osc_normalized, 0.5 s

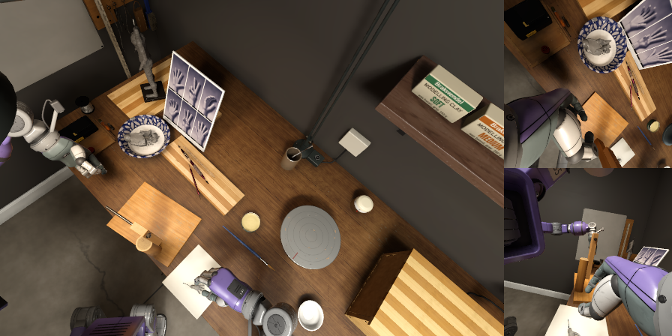R 248 -358 124, 2 59 -81, 74 53 41, 11, tips 15 28 125, 15 65 125, 7 43 74, -10 40 66. L 540 -84 176, -60 -74 -30, -34 -11 94, 13, tips 17 -27 106, 17 -67 108, 6 -43 74, -10 -40 66. Camera 274 -386 870, 39 -14 -91, -4 -99 14

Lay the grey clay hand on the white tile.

[-0.040, -0.029, 0.077, 0.000, 0.000, 0.000, 0.76, 0.000, 0.000, 0.000, 0.000, 0.000, 0.000, 0.000, 0.000, 0.000, 0.000, 0.000, 0.000, 0.000, 0.000, 0.000, 0.000, 0.000, 0.000, 0.74, 0.000, 0.000, 0.000, 0.000, 0.000, 0.000, 0.000, 0.000, 0.000, 0.000, 0.000, 0.000]
